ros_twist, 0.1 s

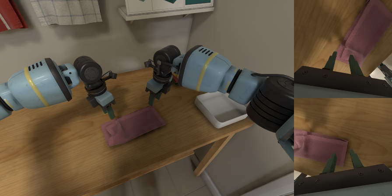R 620 -34 85, 4 16 -99, 78 -62 -7, 42. L 554 157 72, -4 -13 -99, -71 -70 12, 39. Base. Head 0 45. Camera 192 0 521, 71 0 -71, 0 -100 0

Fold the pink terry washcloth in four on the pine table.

right_twist: {linear: {x: -0.022, y: -0.011, z: -0.001}, angular: {x: 0.00, y: 0.14, z: -0.42}}
right_gripper: {position: 0.042}
left_twist: {linear: {x: -0.014, y: 0.008, z: 0.005}, angular: {x: 0.11, y: -0.04, z: 0.05}}
left_gripper: {position: 0.038}
cmd_vel: {linear: {x: 0.000, y: 0.000}, angular: {z: 0.00}}
head: {pan: 0.00, tilt: 0.00}
